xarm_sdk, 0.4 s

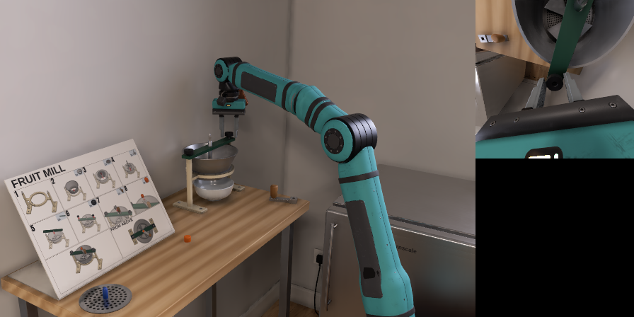R 604 -527 202, 0 0 -100, 100 9 0, 35. Camera 319 1207 689, 14 -94 -31, -99 -15 1
arm.set_servo_cartesian([603.9, -527.1, 202.4, -179.8, -0.2, 95.0])
arm.set_gripper_position(272)

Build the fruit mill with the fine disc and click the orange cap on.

arm.set_servo_cartesian([603.5, -527.5, 202.5, -180.1, 0.2, 96.9])
arm.set_gripper_position(197)
